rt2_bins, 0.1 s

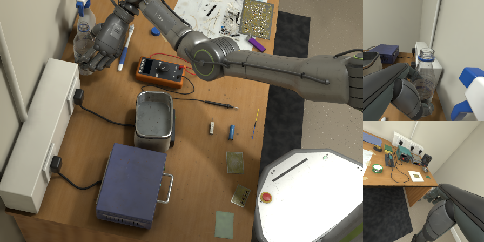R 688 -495 182, 0 0 -100, 100 0 0, 114, tips 18 -13 147, 25 124 148, 5 125 149, -15 125 145, -33 123 122. L 749 610 82, 37 54 -75, 81 -59 -3, 46, tips 20 -23 148, 25 -84 149, 5 -89 149, -15 -86 144, -33 -82 130. Camera -138 1027 1391, 35 -36 -86, -57 -82 11

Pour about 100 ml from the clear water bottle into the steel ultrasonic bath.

0 128 128 128 128 128 128 0 128 128 128 128 128 128 128 128 128 128 128 128 128 128 128 128 128 128 128 128 128 186 128 128 128 128 128 128 128 128 128 128 128 128 128 128 128
